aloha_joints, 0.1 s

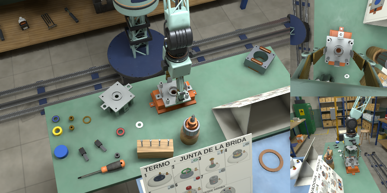R joints 4 49 103 0 27 87, 805 -47 95, 0 0 -100, 100 0 0, 121. Torso joints 235. Base. Camera 1534 -377 1286, -52 14 -85, 30 95 -3
[0.062, 0.863, 1.805, 0.002, 0.479, 1.511, 0.69, 0.235, 0.000, 0.000, 0.000]

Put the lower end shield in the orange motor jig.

[0.062, 0.863, 1.804, 0.002, 0.479, 1.511, 0.78, 0.235, 0.000, 0.000, 0.000]
